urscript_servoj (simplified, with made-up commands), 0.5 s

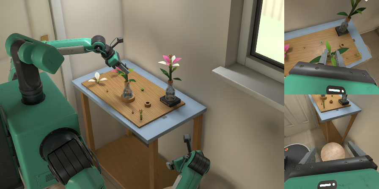R joints 17 31 -11 113 -104 81 -54, 545 -173 93, 22 75 -62, 97 -16 16, 110. L joints 61 78 -61 106 -99 54 6, 627 448 184, 58 -22 -79, -36 -93 0, 26. Torso joints 591. Base. Camera -153 -1129 1209, 40 73 -56, 86 -50 -3
right: servoj([0.2954, 0.5462, -0.1987, 1.9661, -1.8189, 1.4218, -0.9411])
right: rq_move(0)
left: servoj([1.0616, 1.3600, -1.0626, 1.8423, -1.7348, 0.9425, 0.1073])
left: rq_move(194)
set_torso([0.591])
set_base([0.000, 0.000, 0.0000])

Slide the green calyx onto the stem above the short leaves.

right: servoj([0.2967, 0.5456, -0.1997, 1.9640, -1.8192, 1.4220, -0.9414])
left: servoj([1.0724, 1.4450, -1.0168, 1.8055, -1.5379, 0.9726, -0.1279])
left: rq_move(171)
set_base([0.000, 0.000, -0.0002])
